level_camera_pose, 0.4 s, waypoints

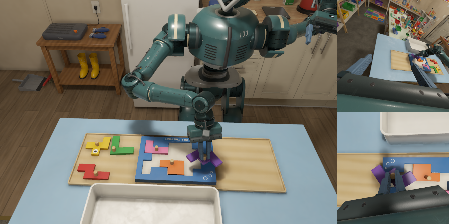R 132 743 546, 7 93 -35, -98 1 -18, 13. L 573 462 840, -26 50 -83, -97 -17 19, 110. Base. Camera 847, 0 69 72, 100 0 0
R533686387507593465402501482013 L643615460474550417403483519110 B500500500

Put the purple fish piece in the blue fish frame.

R507686390523594473426499433000 L643615460475550417403483519110
